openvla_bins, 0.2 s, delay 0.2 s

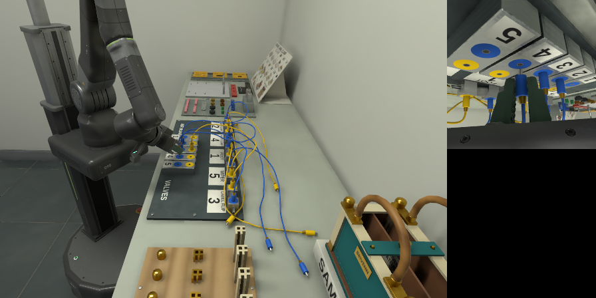R -162 1 931, 42 32 85, -78 -36 52, 12. Camera 570, 4 -85 -53

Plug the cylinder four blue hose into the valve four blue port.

128 131 129 128 128 128 0
